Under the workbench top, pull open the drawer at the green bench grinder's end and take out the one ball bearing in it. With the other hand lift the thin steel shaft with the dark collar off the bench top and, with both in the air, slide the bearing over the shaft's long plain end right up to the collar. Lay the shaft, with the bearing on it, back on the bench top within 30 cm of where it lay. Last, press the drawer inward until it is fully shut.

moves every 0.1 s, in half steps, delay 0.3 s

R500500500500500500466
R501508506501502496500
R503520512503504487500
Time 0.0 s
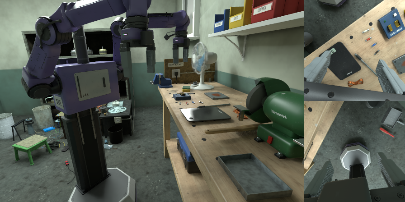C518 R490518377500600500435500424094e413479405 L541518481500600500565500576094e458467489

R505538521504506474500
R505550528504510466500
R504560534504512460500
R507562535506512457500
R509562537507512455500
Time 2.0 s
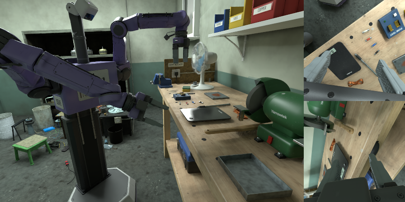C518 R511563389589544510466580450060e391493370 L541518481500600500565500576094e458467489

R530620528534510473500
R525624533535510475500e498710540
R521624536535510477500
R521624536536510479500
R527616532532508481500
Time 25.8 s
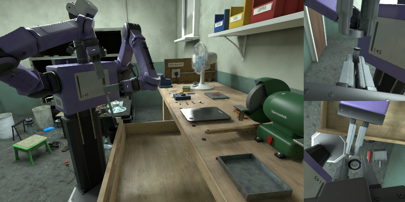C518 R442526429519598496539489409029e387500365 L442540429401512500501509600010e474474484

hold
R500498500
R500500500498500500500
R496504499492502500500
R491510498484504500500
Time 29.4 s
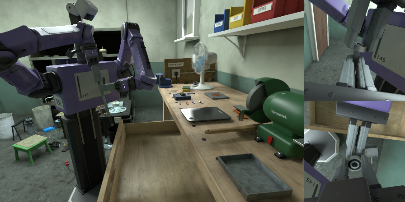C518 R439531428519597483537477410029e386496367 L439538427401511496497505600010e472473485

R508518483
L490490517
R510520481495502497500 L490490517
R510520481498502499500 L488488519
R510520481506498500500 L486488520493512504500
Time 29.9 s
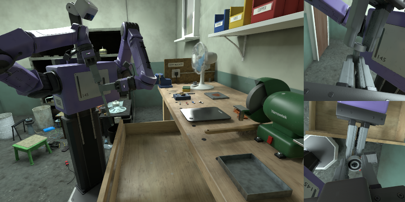C518 R438531427530594483535473410029e384499364 L439538427401511496497505600010e472473485

R510520481516496504500
R510520481514498505500
hold
R510518481496502499500
hold
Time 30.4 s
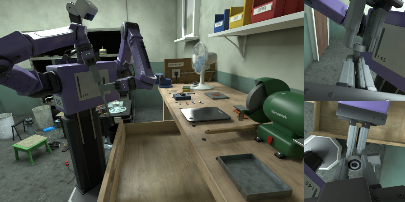C518 R438531427529595491537480409029e383503362 L439538427401511496497505600010e472473485

hold
R510518481
hold
R510518483492502500500 L488488517493510506500
R509518487493502504500 L489488515495508505500
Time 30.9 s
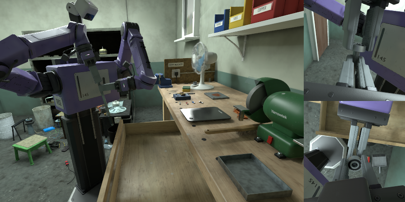C518 R438531427528596497538486409029e382505361 L439538427401511496497505600010e472473485

R508520490494502510500 L492488510498506507500
R507522494497502513500 L495488505500504506500
R505522497500500515500 L496488501501500506500
R504520499e516510500 L496486501500500506500
R502520500
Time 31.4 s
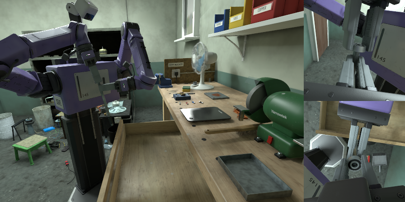C518 R439531427525597497539487409029e383505362 L439538427401511496497505600010e472473485

hold
hold
hold
hold
hold
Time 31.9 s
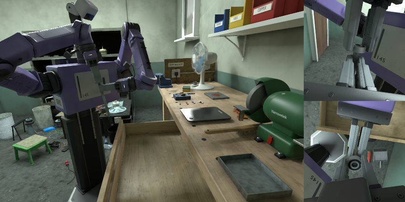C518 R439531427520598497539489409029e385504362 L439538427401510496497504600010e473473485

hold
hold
hold
hold
R504520499
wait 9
R501520498
hold
hold
hold
R504520499
hold
hold
hold
hold
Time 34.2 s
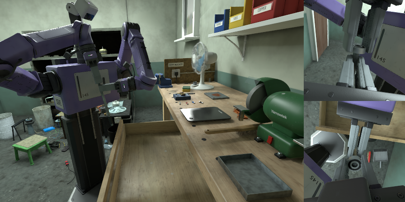C518 R439532427519598497539489409029e385504362 L439538427401510496496504600010e473473485

hold
hold
hold
hold
hold
hold
hold
hold
R502520500
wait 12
R504520499
hold
hold
hold
hold
hold
hold
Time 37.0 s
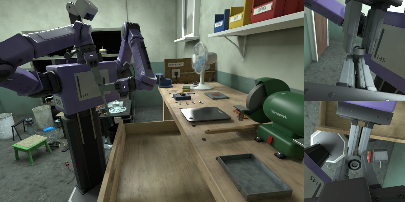C518 R439532427519598497539489409029e385504362 L439538427401510496497504600010e473473485

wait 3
R501514498 L496490499499500504500
R500508498 L496492499499500502500
R500504500 L498496500498500500500
R498500500 L498500500
R500498502 L500500502500500500500
R500498500
hold
hold
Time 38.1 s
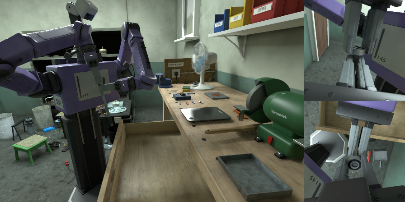C518 R439532427519598496540489409029e385504362 L439538427401510496497505600010e473473485

L498502500500502500540
hold
hold
hold
hold
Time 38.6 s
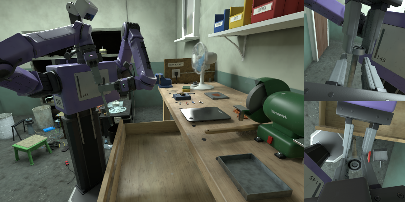C518 R439532427519598497540489409029e385504362 L439538427401510496497504600046e473473485

hold
L500502500500500498500
L500520500500498494500e486502487
L501544498501498489500e491510480
L503576497501498487500e504524468
L507596496501500487500e526538463
L514608497e534552454
L519612495e546564455
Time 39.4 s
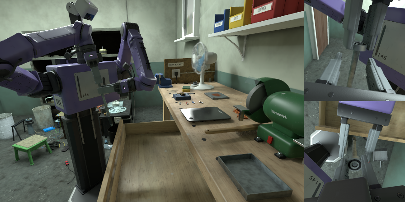C518 R439532427519598497540489409029e385504362 L439541427401513496497504600050e471474483

L522612497e549574457
L522610497e555578465
L520606497e545578468
L518600498e533574469
L516582498
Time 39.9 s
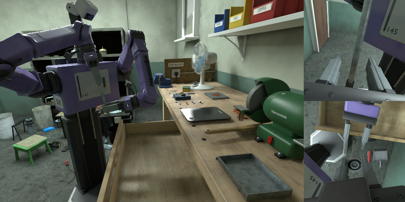C518 R439532427519598497540489409029e385504362 L442565426402518496497504600050e480486474

L512560499
L506532499
hold
hold
L500498500500500498500
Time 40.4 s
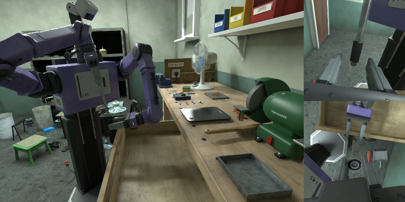C518 R439532427519598497540489409029e385504362 L446585425402518496497504600050e488502467

hold
L498500500
L494502501
L490502501
Le505502503
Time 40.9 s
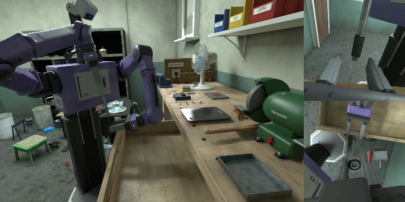C518 R439532427519598497540489409029e385504362 L446587425402519496497504600050e488503467

hold
hold
hold
hold
hold
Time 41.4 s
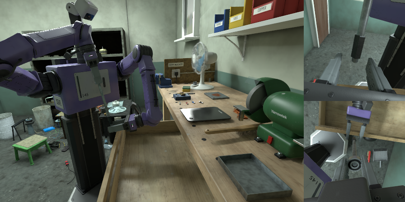C518 R439532427519598497540489409029e385504362 L445587425402519496497504600050e488503467

hold
hold
L502498500
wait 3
L498500500500500500460
L498500500500500500460
L498500500500500500464
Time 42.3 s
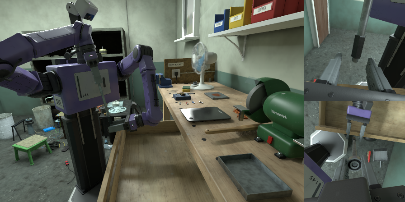C518 R439532427519598497540489409029e385504362 L445587425402519496497504600050e488503467

hold
hold
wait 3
R500500502500500500517
hold
hold
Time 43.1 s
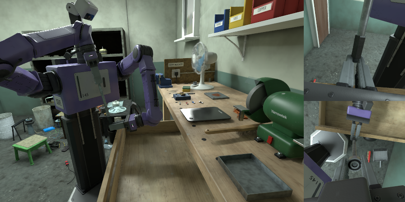C518 R439532427519598497540489409029e385504362 L445587425402519496497504600010e488503467

hold
hold
hold
R496486501
R492462502500502500500
R490452501503508503500e488470511
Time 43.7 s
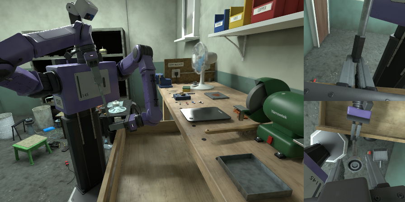C518 R439532427519598497540489409046e385504362 L445587425402519496497504600010e488503467

R490464502509520510500 L500498502
R494486501515530517500
R496498501519536518500
R498502500519536518500
R496502501519536518500e494498500
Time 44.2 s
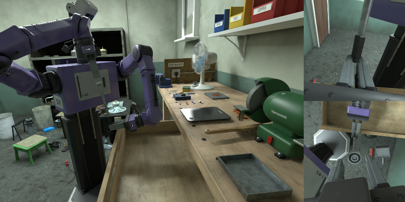C518 R437525428515599498533493406046e383500364 L445587425402519496497504600010e488503467

R494502501518536520500
R496500501518536520500
R497500503518536520500 L500500500
R499500502519536518500e491506496
R497500503519536518500
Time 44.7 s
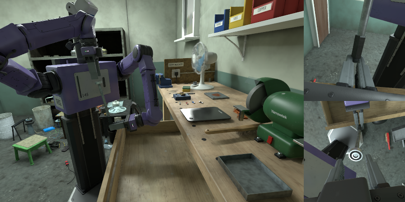C518 R436526428501599511505510401046e381498364 L445587425402519496497504600010e488503467

R497500503519536518500
R499500502518536520500
R499500502518536520500
R499500502517536518500e487512491
R499498502519536518500
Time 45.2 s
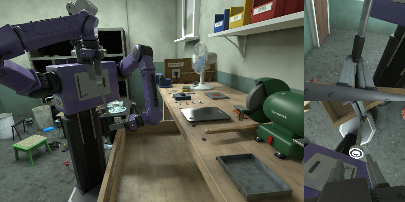C518 R436526428492596526475523406046e379498364 L445587425402519496497504600010e488503467

R499498502519536518500
R500498502519536520500
R501498504517536518500
R501498504517536518500
R501498504517536518500e479518491
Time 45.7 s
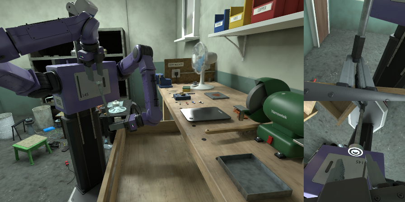C518 R436526429488590542446530421046e376500362 L445587425402519496497504600010e488503467

R500498502519536520500
R502498501519536520500
R502498501519536520500
R502498501517536518500
R502498501517536518500
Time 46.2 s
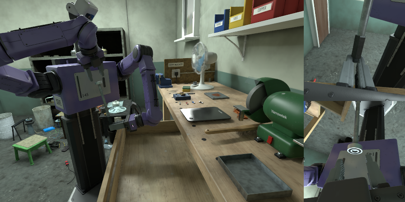C518 R436525429489581558422529444046e371503360 L445587425402519496497504600010e488503467

R502498501517536518500
R502498501517536518500
R502498501517532516500
R502498501514524513500e480518495
R502498500508516508500
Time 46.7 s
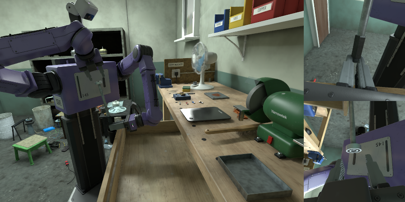C518 R437525429496571571407522472046e365506359 L445587425402519496497504600010e488503467

hold
hold
R500500502
hold
hold
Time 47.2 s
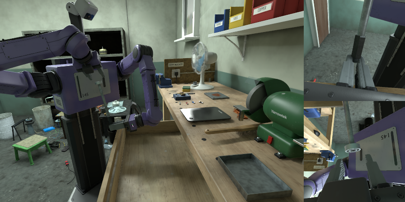C518 R437525429502565576402516488046e360509358 L445587425402519496497504600010e488503467

R500502500500500500471
R500504500
R500508500
R500508500
R498508499500500498500
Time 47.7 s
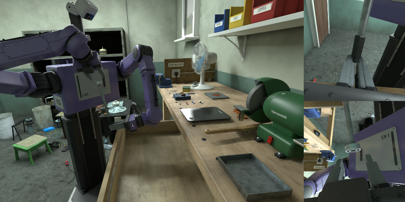C518 R437525429502565576402516488031e360509358 L445587425402519496497504600010e488503467

R498506499
hold
R500502500
hold
hold
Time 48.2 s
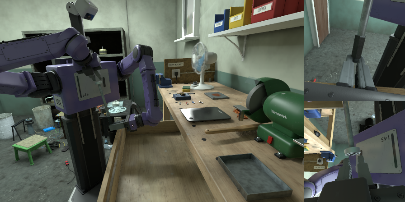C518 R437526429502565576402517488017e360510358 L445587425402519496497504600010e488503467

R500502502
R500504502 L500498500
R500508502
R500508502 L500496500500500502500
R500508502
R500508502 L498494500
R502510501498500500500 L498492500
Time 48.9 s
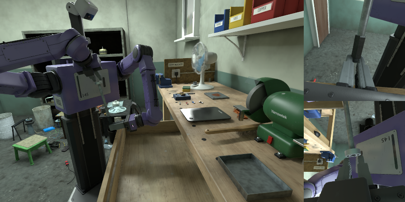C518 R437527429502565576402517488017e360510358 L445587425402519496497504600010e488503467

R502512501 L498490500499500504500
R500514502 L498488500
R500518502496500499500 L498486500
R500518502
R500518502 L496486501
